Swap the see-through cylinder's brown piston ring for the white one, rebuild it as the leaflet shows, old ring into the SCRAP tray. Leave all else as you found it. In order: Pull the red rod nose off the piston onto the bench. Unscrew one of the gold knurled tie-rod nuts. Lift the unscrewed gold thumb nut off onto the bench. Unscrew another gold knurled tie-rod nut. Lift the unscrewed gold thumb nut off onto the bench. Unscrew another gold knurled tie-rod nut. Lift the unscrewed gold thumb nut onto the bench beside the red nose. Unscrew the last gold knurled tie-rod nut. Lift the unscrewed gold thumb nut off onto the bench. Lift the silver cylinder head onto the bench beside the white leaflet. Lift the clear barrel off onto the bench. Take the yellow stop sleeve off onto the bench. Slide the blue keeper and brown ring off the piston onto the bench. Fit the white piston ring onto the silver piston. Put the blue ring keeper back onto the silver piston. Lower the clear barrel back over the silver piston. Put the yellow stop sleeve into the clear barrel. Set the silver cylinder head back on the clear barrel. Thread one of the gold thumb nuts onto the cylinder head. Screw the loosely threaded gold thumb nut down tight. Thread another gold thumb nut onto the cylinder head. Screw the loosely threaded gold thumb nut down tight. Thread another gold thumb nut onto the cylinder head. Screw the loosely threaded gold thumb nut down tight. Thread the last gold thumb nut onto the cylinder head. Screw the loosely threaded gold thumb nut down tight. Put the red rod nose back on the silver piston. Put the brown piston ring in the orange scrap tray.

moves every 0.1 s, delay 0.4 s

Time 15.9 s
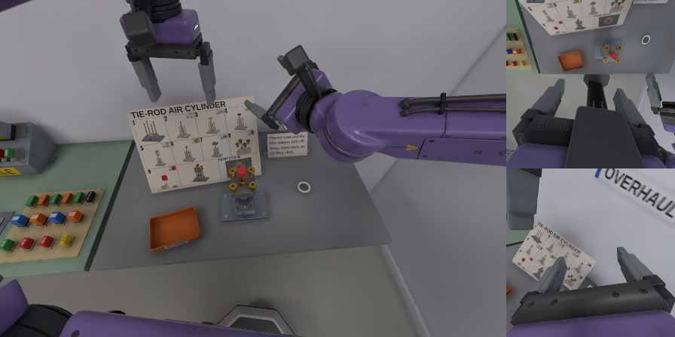C552 R505557349446520582557438553094e605522262 L470556337500600500599500489094e410519281 E506551

R505568463495470473500e497506511
R517569466494473471500e496505510
R526567469494476471500e496506510
R534563474494480470500e496505509
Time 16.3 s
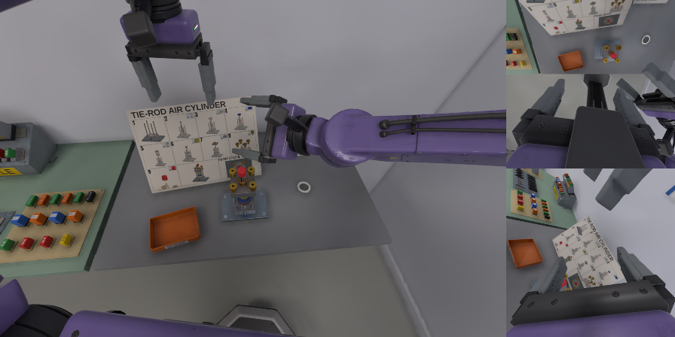C552 R494577336422537550511429570094e603524267 L470556337500600500599500489094e410519281 E506551

R541558478495482470500e496504509
R545552482496484471500e495503508
R547545486496487472500e495503507
R547539491497489473500e495503507
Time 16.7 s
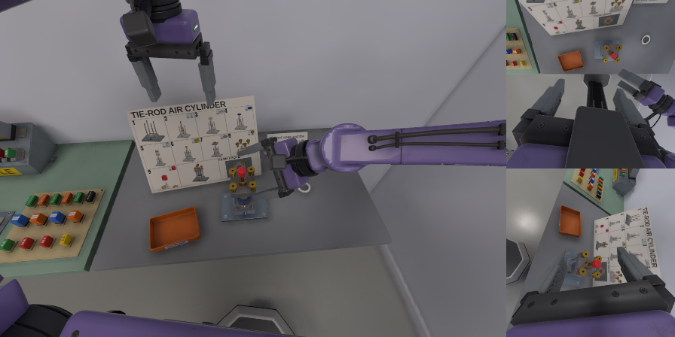C552 R501602324429567520462439570094e602527270 L470556337500600500599500489094e410519281 E506551

R547532495498490475500e495503506
R544526497499491477500e496502506
R540521499500493479500e496501505
R536516500501494482500e496501504
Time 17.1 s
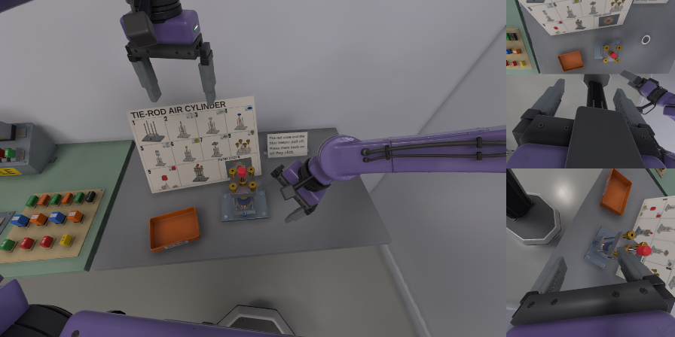C552 R517621317456589504431463562094e601529273 L470556337500600500599500489094e410519281 E506551

R531512501501495485500e497501503
R525509502500496487500e497501503
R519506502500497490500e497501503
R513504502500498493500e498501502
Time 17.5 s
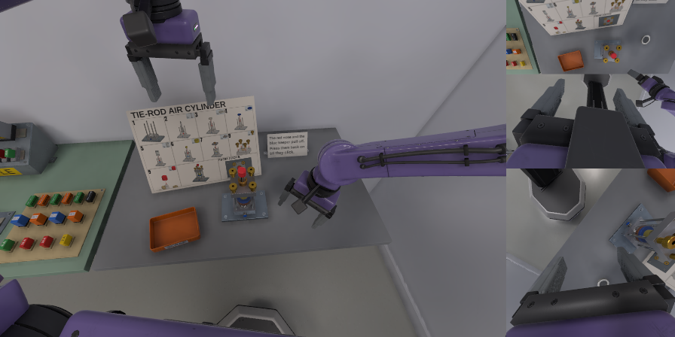C552 R534631316482598500418485555094e600530275 L470556337500600500599500489094e409519281 E506551

R507502501
R503501500
hold
hold
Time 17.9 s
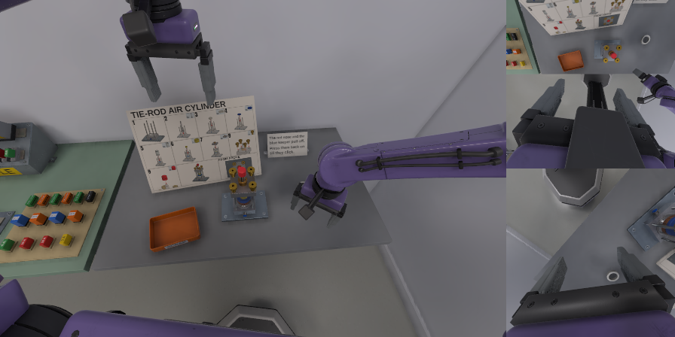C552 R543634316498600500414498550094e600530276 L470556337500600500599500489094e410519281 E506551

R496502500498506503460 L506512502500510500476
R492504501495514507460 L513526505500521500500
R488507502492521512468 L520540509500531500500
R486508503491525515500e514518504 L524547511500537500500e502526531
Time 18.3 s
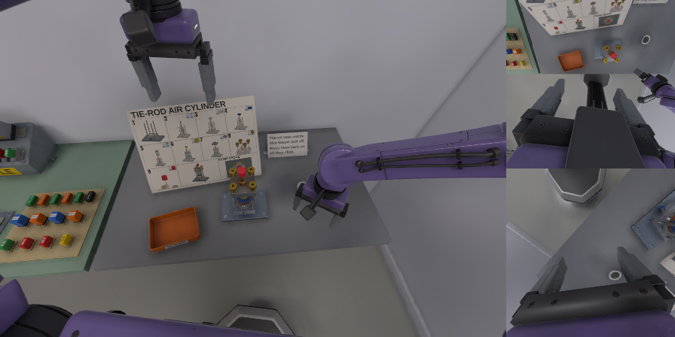C552 R544634316499600500413500550094e600530277 L470556337500600500599500489094e410519281 E506551

R484509503491527517500e517520502 L526551511500540500500e505531533
R483508502491528518500e518521500 L527552510500541500500e507533533
R483507503492528518500e518520498 L527552510500542499500e510533531
R483506503494527518500e519520496 L526551510500542499500e512534529
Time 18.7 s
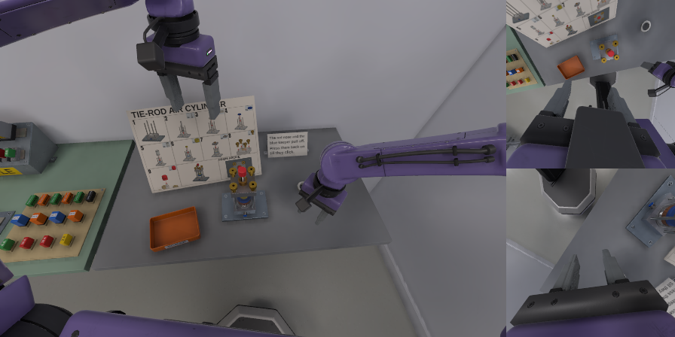C552 R541636317489599494425496566044e601532278 L475566339500600500592500462070e410523286 E506551

R484507505495527518500 L526551510500541499500e514535527
R484507505496527519500 L525549510501539500500e516535524
R484507506497528519500 L521541508501532500500e513530518
R485506507498528519500 L516530506501524499500e510524513
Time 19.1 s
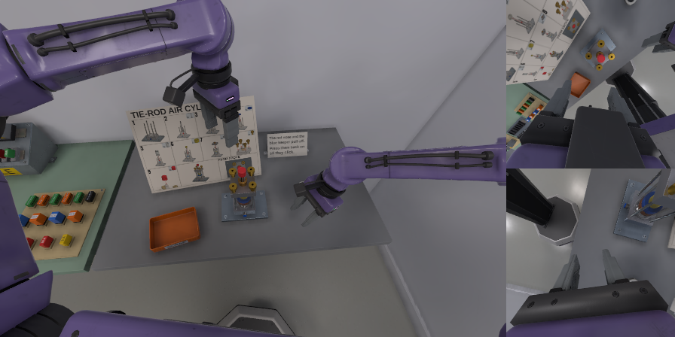C552 R534639318464593492455490589044e607540278 L485586343500600499559500420070e413534298 E506551

R485506507499528519500 L509516503500514499500
R485505507500528519500
R486505507501528519500
R487505508502528519500
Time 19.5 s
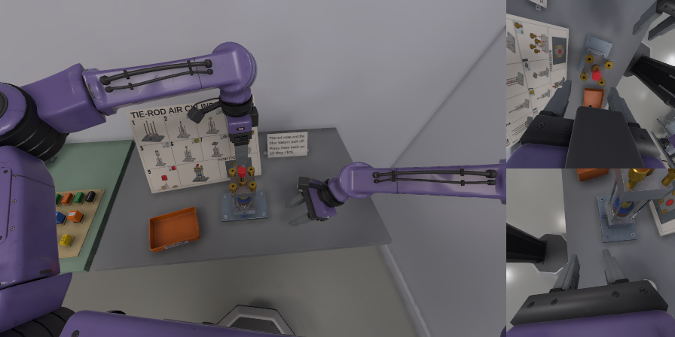C552 R528642320442581504492489599044e613547276 L493603346499600500517500401070e418547307 E506551

R488506508503528518500
R489505508504527517500
R491504506504522514500
R494502505504517511500
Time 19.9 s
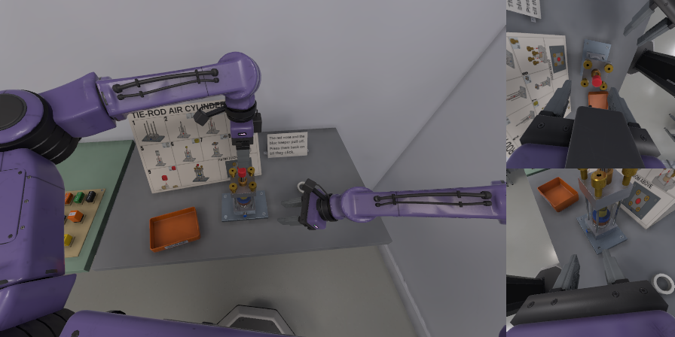C552 R523644323430565528531492595044e617554275 L495606347500600500508500400070e420550309 E506551

R497501502503510507500
hold
hold
hold
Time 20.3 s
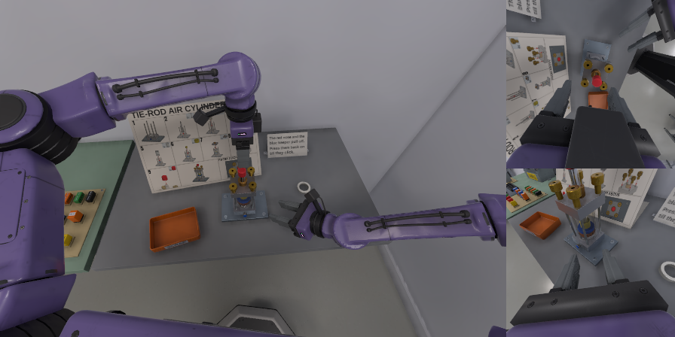C552 R519646326431549553560498580044e617563277 L495606347500600500508500400070e420550309 E506551

hold
hold
R499500500
hold
R499500500
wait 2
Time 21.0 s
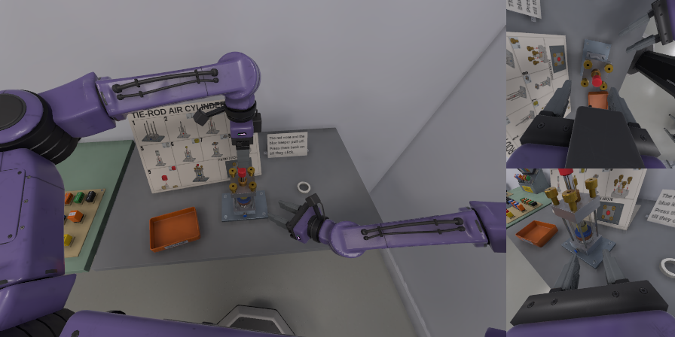C552 R519646327432545558565499576044e618567278 L495606347500600500508500400070e420550309 E506551

L498512494501500500474
L497524489
L496531487
L497528490500499500500e492514501
L498526495
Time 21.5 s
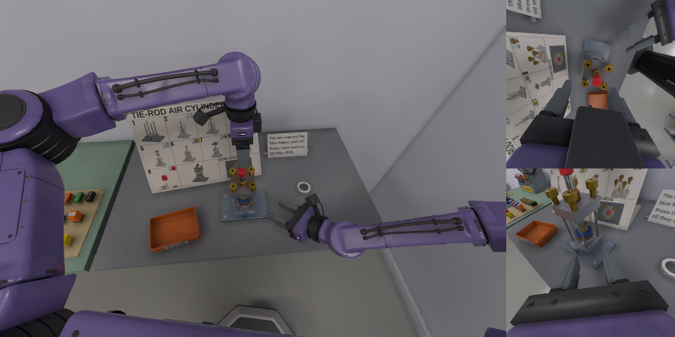C552 R518646327432545558565499576044e617567278 L495606347500600500508500400070e420550309 E506551

L499523498
L500515500
hold
hold
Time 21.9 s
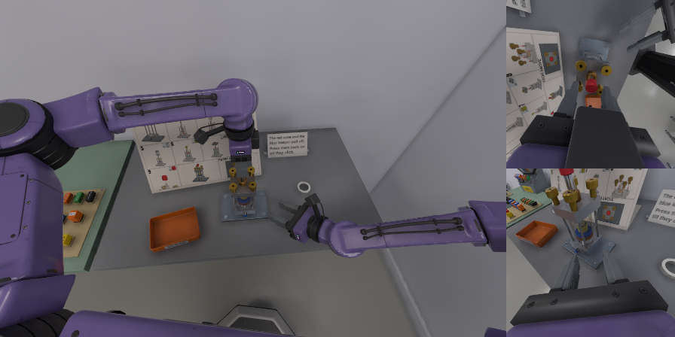C552 R518646327432545558565499576044e617567278 L494616343500600500509500400044e417554309 E506551

hold
L500500499500500500460
L500500500500500500460
L500500500500500500462
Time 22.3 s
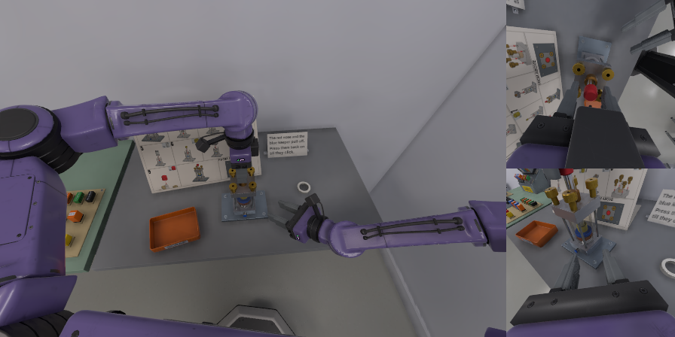C552 R518646327432545558565499576044e617567278 L494621342500600500509500400044e417557310 E506551

hold
hold
hold
L500491500
L500484500
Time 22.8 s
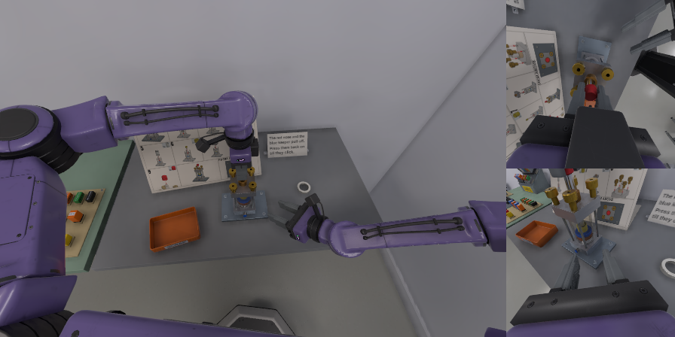C552 R518646327432545558565499576044e617567278 L494621342500600500509500400023e417557310 E506551

L500479500
L500480499
L501484499
L500488500e499498499
Re497495503 L500491500
L500492500
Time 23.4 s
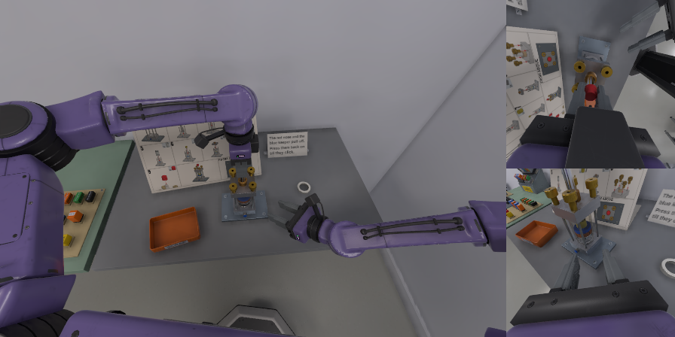C552 R518646327432545558565499576044e617567278 L494617342500600500509500400023e417555309 E506551

hold
hold
hold
L500505487
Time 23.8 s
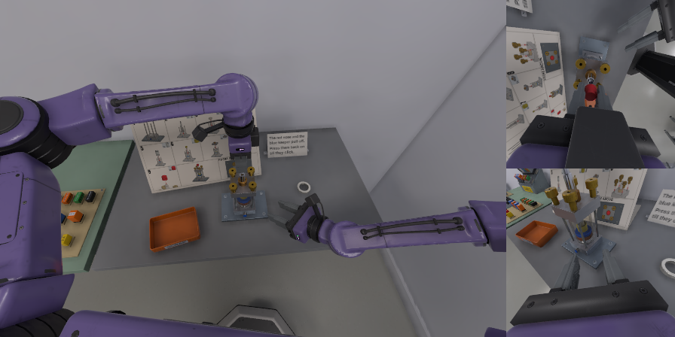C552 R518646327432545558565499576044e617567278 L494612342500600500509500400023e417553309 E506551

L500511473
L500519460
L500525454e489508498
L500533454
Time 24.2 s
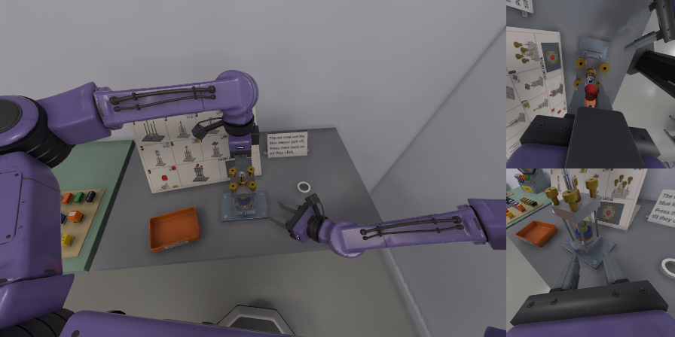C552 R518646327432545558565499576044e616566279 L494611342500600500509500400023e417552309 E506551

L499540460
L498547468
L497551475e497524504
L496554482e499531505
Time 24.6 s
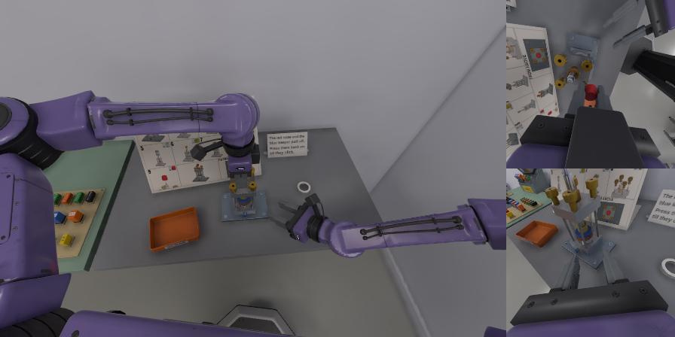C552 R518646327432545558565499576044e617566279 L494617330500600501509501400023e414553307 E506551

L495556488e498533504
L494556492e499532503
L495555493500501499500
L497548495
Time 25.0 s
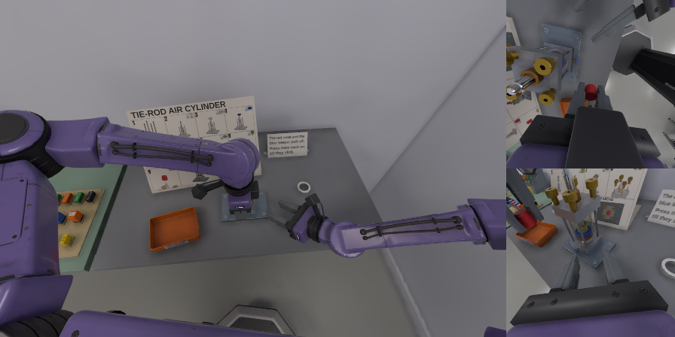C552 R518646327432545558565499576044e616566279 L493634317500600500509500400023e412559308 E506551

L498540497
L499529499e502518500
L499520500
L500510500
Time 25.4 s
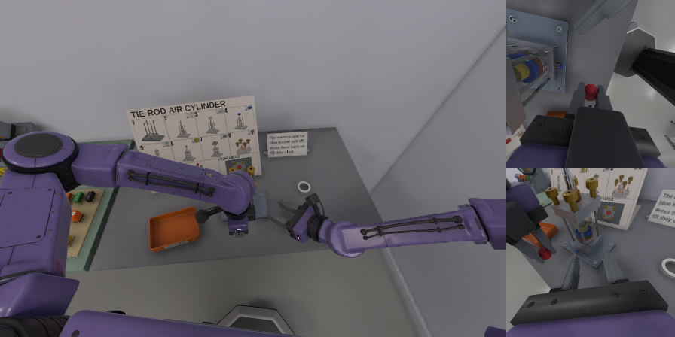C552 R518646327432545558565499576044e617566279 L491655313500600500509500400023e413572310 E506551

L500504500
hold
hold
hold
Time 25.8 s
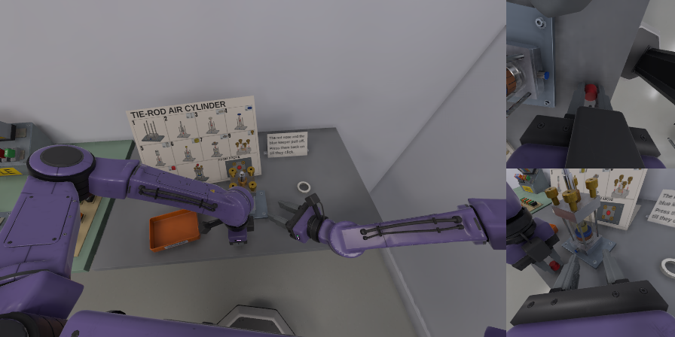C552 R518646327432545558565499576044e616566279 L491668312500600500508500400023e414579310 E506551

L500499500500500500513
hold
hold
L500500500
L500493500
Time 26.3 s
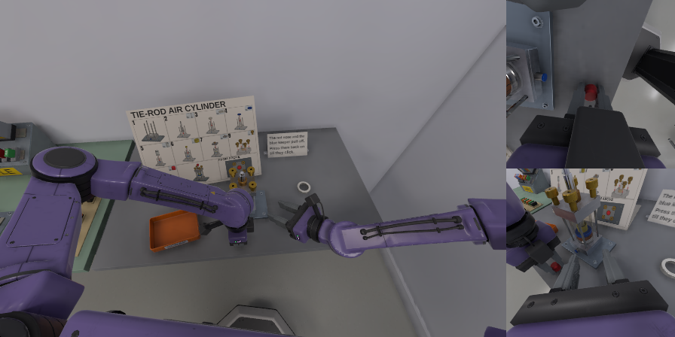C552 R518646327432545558565499576044e616566279 L491669312500600500508500400023e414579310 E506551

L500481501500502500500
L501470503500512500500
L503464507500528500500e496484499
L505463511500543501500e497488500
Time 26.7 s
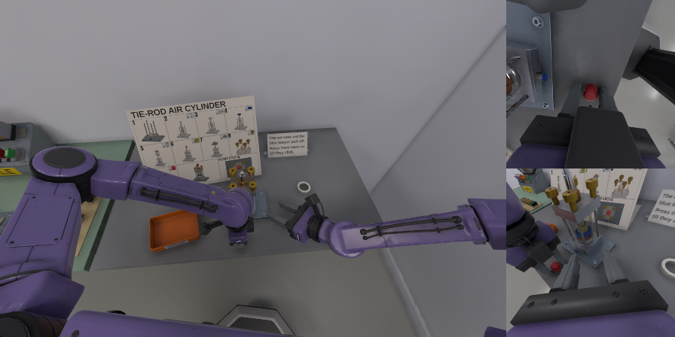C552 R518646327432545558565499576044e616566279 L491669312500600500508500400036e414579310 E506551

L506463514500552501500e498491499
L506463515500556500494e501491500
L507464515500557500500e501492500
L507464515500557500500e503493501
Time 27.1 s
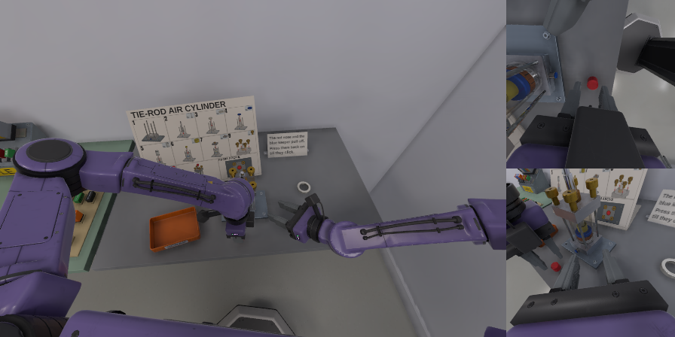C552 R518646327432545558565499576044e616566279 L491658314501600500485500401036e413574310 E506551

L507464515500557500500e503495501
R500499500 L506463515500557500500e503494501
L506464515500558500500e506498502
L506465515500558500500e505498502
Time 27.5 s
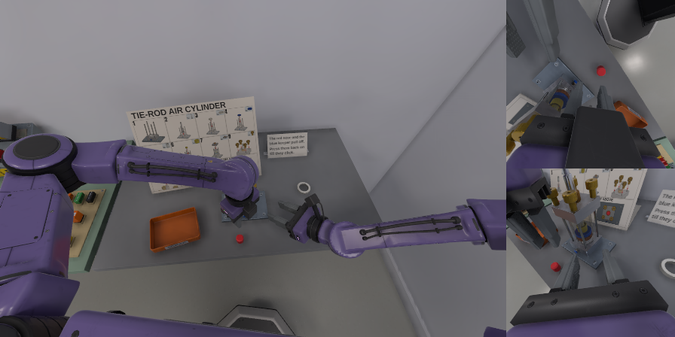C552 R518647327432545558565499576044e616566279 L494644319500600500423500436030e412571310 E506551

L507467514500557500500e508500503
L507471514501557500500e507503503
L506477514501557500500e510507504
L505484514500558500500e508510503
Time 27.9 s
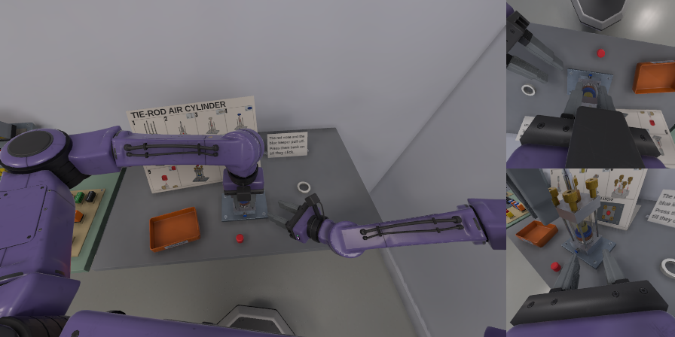C552 R518646327432545558565499576044e616566279 L496630325500600500400500505030e414569310 E506551

L505490513500557500500e509513504
L505496512500556500500e510518503
L505499511500555500500e511519503
L504508509500546500500e508523501
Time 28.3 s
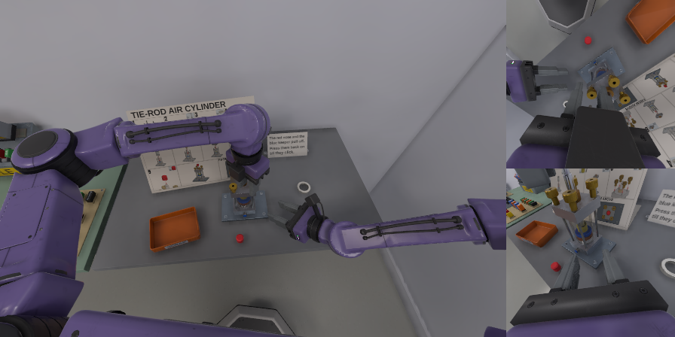C552 R518646327432545558565499576044e616566279 L499620330500600500431500572030e417570311 E506551

L503518506500531500500
L502525503501516500500
L501526501501507500500
L500519500
